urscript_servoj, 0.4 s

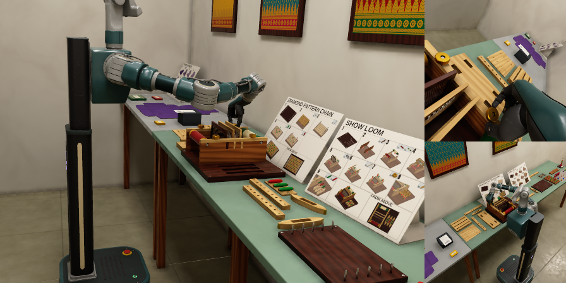R joints 76 38 -72 74 112 -83 -72, 572 -108 941, 0 0 -100, -26 97 0, 18, tips 13 24 124, 17 69 125, 6 45 69, -10 42 62, -22 40 57. Torso joints 676. Base. Camera -187 -1879 1348, 34 91 -25, 94 -33 5
servoj([1.3210, 0.6661, -1.2571, 1.2857, 1.9461, -1.4565, -1.2607])
rq_move(208)
set_thumb([0.013, 0.024, 0.124])
set_index([0.017, 0.069, 0.125])
set_middle([0.006, 0.045, 0.069])
set_ring([-0.010, 0.042, 0.062])
set_little([-0.022, 0.040, 0.057])
set_torso([0.676])
set_base([0.000, 0.000, 0.0000])

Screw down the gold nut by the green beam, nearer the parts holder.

rq_move(246)
set_thumb([-0.001, 0.035, 0.123])
set_index([0.031, 0.059, 0.124])
set_middle([0.006, 0.045, 0.068])
set_little([-0.021, 0.040, 0.057])
